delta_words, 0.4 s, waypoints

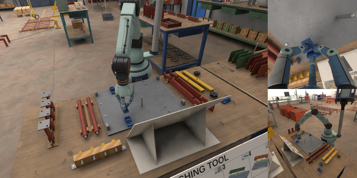R -71 584 661, -1 100 0, 79 1 -62, 20, tips 0 -22 145, 9 5 145, -18 11 145. Base. Camera 676, -2 58 81, 100 4 0

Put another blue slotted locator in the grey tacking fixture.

R right 143 up 1 away 22 tipaway 0 close 15t500518491i483491489m520483486 B500500500
